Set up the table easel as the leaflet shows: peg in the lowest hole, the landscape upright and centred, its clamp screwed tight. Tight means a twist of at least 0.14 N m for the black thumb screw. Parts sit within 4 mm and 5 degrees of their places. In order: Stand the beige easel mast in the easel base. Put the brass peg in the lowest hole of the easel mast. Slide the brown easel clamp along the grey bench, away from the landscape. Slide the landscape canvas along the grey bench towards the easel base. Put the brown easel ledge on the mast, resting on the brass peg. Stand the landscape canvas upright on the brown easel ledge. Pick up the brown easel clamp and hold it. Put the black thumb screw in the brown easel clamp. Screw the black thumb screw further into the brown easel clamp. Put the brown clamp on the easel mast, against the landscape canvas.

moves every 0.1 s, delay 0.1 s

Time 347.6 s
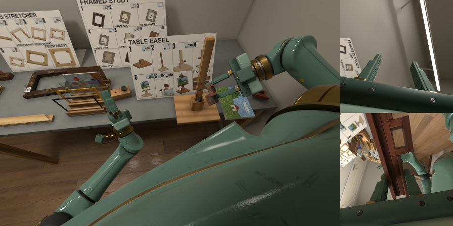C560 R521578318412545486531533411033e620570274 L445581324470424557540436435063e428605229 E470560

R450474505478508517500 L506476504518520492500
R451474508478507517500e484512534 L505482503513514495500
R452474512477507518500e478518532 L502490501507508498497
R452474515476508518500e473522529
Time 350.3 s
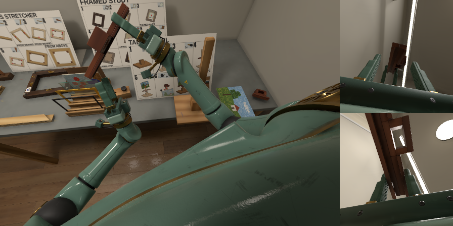C560 R461543350419443516523446419033e553605296 L447574325476417550523445419064e428602235 E470560

L501485509501500500500
L502472518502500500500
L499470519
L495475515
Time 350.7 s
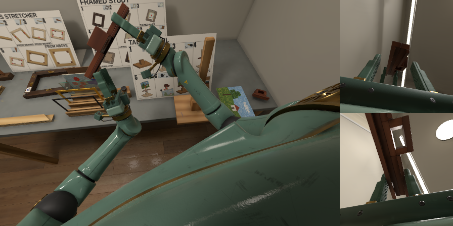C560 R461543350419443516523446419033e553605296 L447564332475416548523447418064e428599240 E470560

L496483508500501500500
L498492503
hold
L500499500
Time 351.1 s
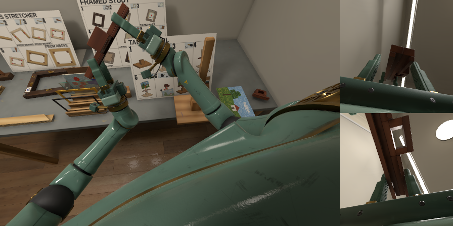C560 R461543350419443516523446419033e553605296 L446561334476416548522447418064e426598242 E470560

L500500500500500500460
L500500499500500500460
L500499499500500500460
L500499499500500500466
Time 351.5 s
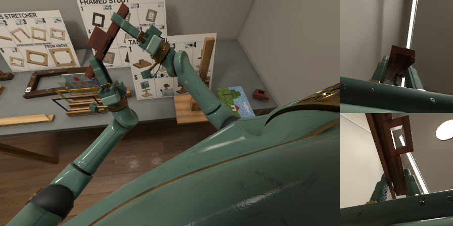C560 R461543350419443516523445419033e553605296 L446561334476416548522447418033e426598242 E470560

hold
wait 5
R500500500500500500519
hold
hold
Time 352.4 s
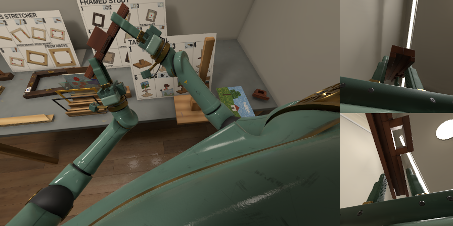C560 R461543350419443516523445419052e553605296 L446561334476416548522447418033e426598242 E470560

hold
R504502498
R511507497
R521514495 L501499499
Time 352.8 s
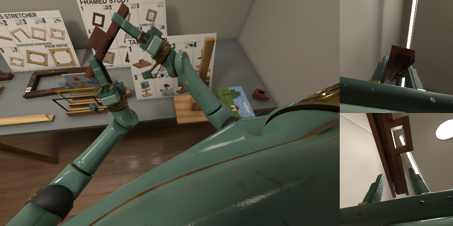C560 R465546350419443516523445419052e555605294 L446561334476416548522447418033e426598242 E470560

R530521493
R529522484502501496500
R519518469506503490500
R515518463508504485500 L491498509498501497500
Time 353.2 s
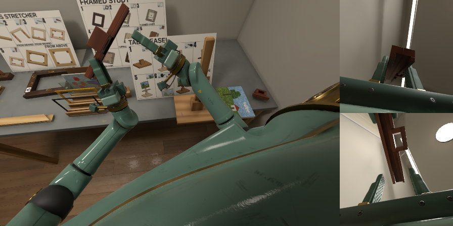C560 R475555340414451516514448416052e568607284 L445561334476416549522446419033e426598242 E470560

R519524467508505484500 L476497525493503490500e493493509
R524530477508505485500e541490473 L466496536489505485500e491490511
R528534487507505486500e532490470 L461495538488506482500
R530535494505505488500 L460493535488507480500
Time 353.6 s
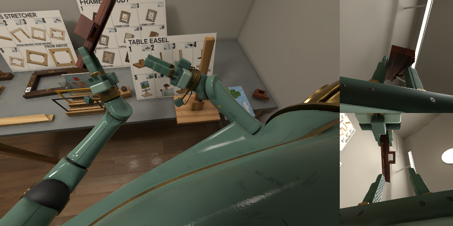C560 R487569332407469519496456410052e586602273 L430558349462432563502431427033e423594247 E470560

R531535498504505489500 L462493531487508478500
R531535500503506490500 L463491526488509477500
R531536501502507491500 L466490519490509475500
R525529496500507493500 L469488512491509474500
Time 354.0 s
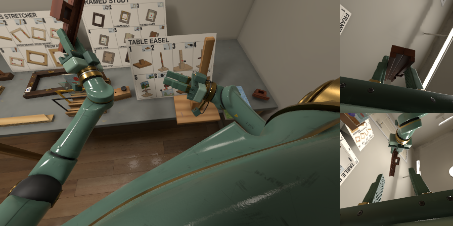C560 R500584332406482527481460410052e594598260 L414555360452460578467426442033e419591249 E470560

R515518489498506495500 L473486505492509473500e490495500
R507509489497505497500 L477484498494509472500e489495499
R502502494 L481484491495510471500e489497497
L485484484496510471500e489498494
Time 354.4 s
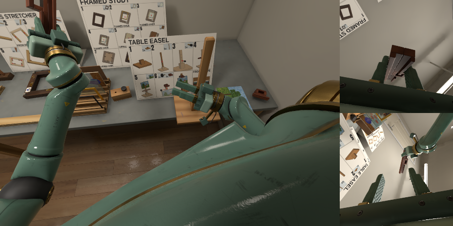C560 R503587328407487533475459412052e597595251 L405549359452486587434440454033e415589248 E470560

R500500500 L489483478498511470500e489498493
L493483472498512470500
L497484467498512470500
L499485464499513471500
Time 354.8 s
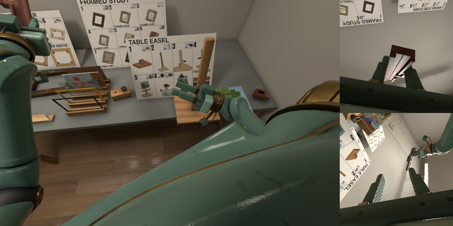C560 R503587328407487533475459412052e596595251 L401542347467509594408476470033e410589244 E470560

L502487463499514472500
L504489463499515474500
L504492463498516476500
L504496466497518479500
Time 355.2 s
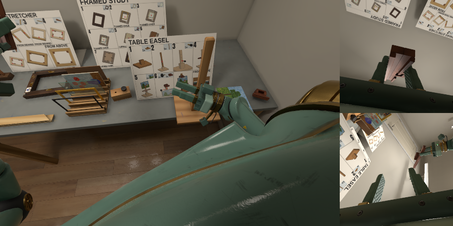C560 R503587328407486533475459412052e596595251 L402537328499519598402517496033e404589237 E470560

L504500470496519481500
L503504474494519484500
L501509479493520487500
L498514485492521491500
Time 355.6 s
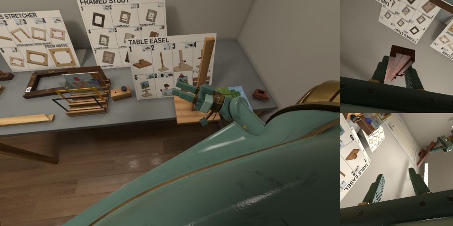C560 R503587328407486533475459412052e596595251 L404540318533524591410538522033e394586226 E470560

L495520492490521495500
L493521498491518499500e487486500
L492520503493513502500e493489506
L494514504495507503500
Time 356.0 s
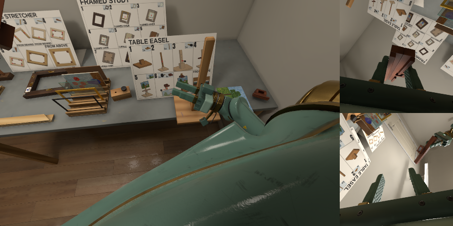C560 R503587328407487533475459412052e597595251 L401549317553535577418542538033e388581224 E470560

L497506502
L499501500499500500500
hold
hold
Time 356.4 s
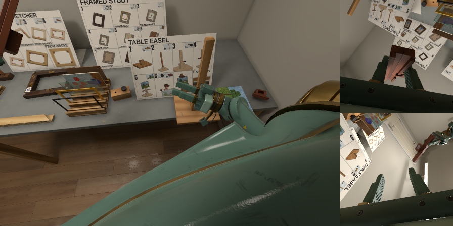C560 R503587328407487533475459412052e596595251 L400550317554537576418542538033e388579225 E470560

hold
L501499500
R500500499 L501500501
hold
hold
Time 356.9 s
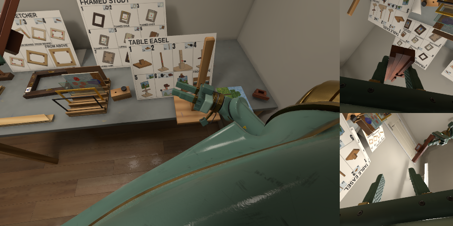C560 R503587328407487533475459412052e596595251 L401550318554536576418542538033e388579225 E470560

hold
B500500499
R500500500 B501499493
B502495483
B503492471
B504489459
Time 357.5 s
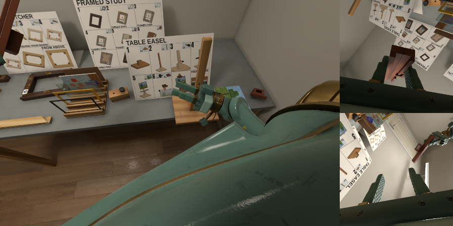C560 R503587328407487533475459412052e597596251 L401550318554536576418543538033e389579228 E470560

B505486449
B506483440
B506481433
R501500500 B507480428
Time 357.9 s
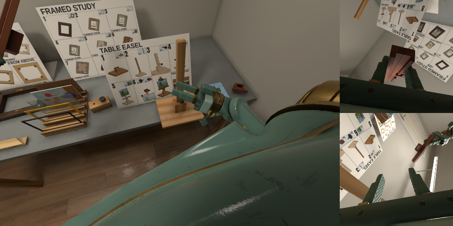C560 R503588328407487533475459412052e598596250 L401550318554536576418543538033e389579229 E470560

B507479425
B507479425
B507479427
B507480430
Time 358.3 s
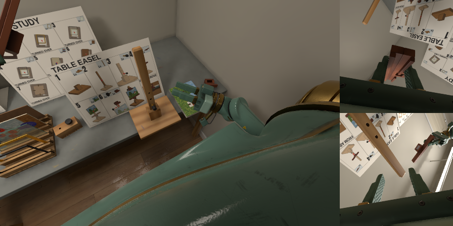C560 R503588328407487533475459412052e596596251 L401550318554537576418543538033e388579225 E470560

B506482435
B505484443
B505487452
B504490463
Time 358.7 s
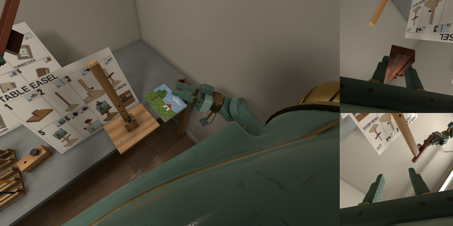C560 R503588328407486533475459412052e596596251 L401550318554537576418542538033e387579225 E470560

B503493475
B502496487
hold
hold
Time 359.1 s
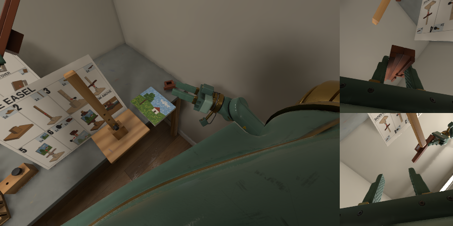C560 R503588328407487533475459412052e596596251 L401550318554537576418542538033e388579225 E470560

hold
hold
R497501499501500500500 L501499499499501501500
R480509496506498497500 L505498496495507507500
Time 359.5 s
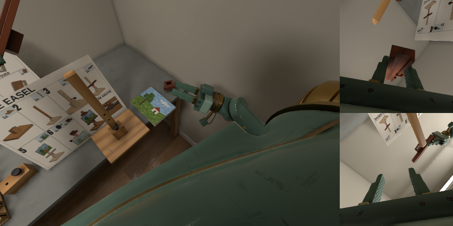C560 R502588328407486533475459412052e596596251 L401550318554537575418542538033e387579225 E470560

R462519493512496493500 L508498494491514513500
R456525489517495491500 L511497495490517515500
R460528483521494490500 L515497497491518516500
R473532475528493489500 L520498498492519518500
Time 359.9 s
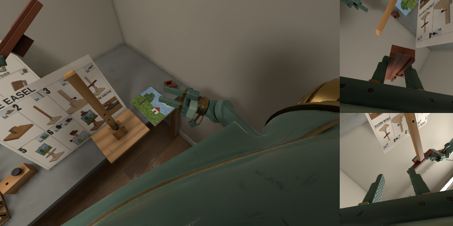C560 R485598323403490524478485404052e586603255 L406549316559559555421531553033e381564231 E470560

R488535470535493488500 L523499499494518519500
R508536471539495488500e490499473 L522501499496515516500
R524535475540497490500e496494469 L518503498497510511500
R533534483540498491500e498493474 L510502498499505506500
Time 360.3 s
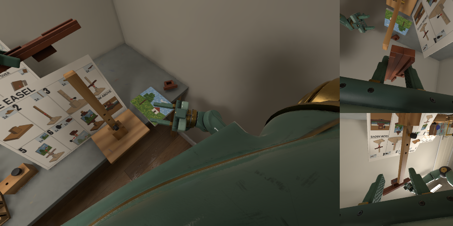C560 R485611312401496514486536408052e580603244 L414550316554576537428518567033e380554239 E470560

R537535493539500492500 L503500499500502502500
R534537505537502493500
R530538516536503494503
R522539526533504494500
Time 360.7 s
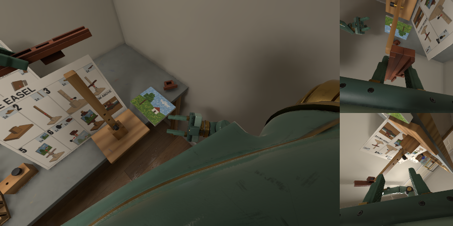C560 R501629313401499515492586450055e577603241 L416550315552578535429516569033e381554240 E470560

R514538532530506494496
R506537536527506494500
R500534537523505494500
R496527532517505495500
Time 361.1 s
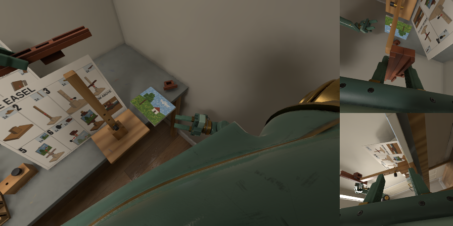C560 R505644326402499521496599486051e566609255 L416550315552578535429516569033e381554240 E470560

R496519523511504496500
R498509511505502497500
hold
hold
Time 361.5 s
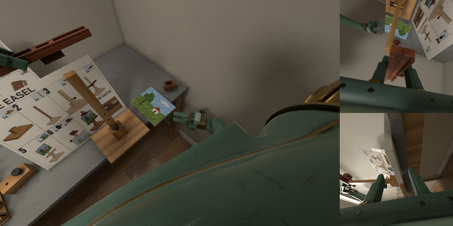C560 R503651334403499525500600501051e562610261 L416550315552578535429516569033e381554240 E470560

R500500500
R500500500
hold
hold
hold
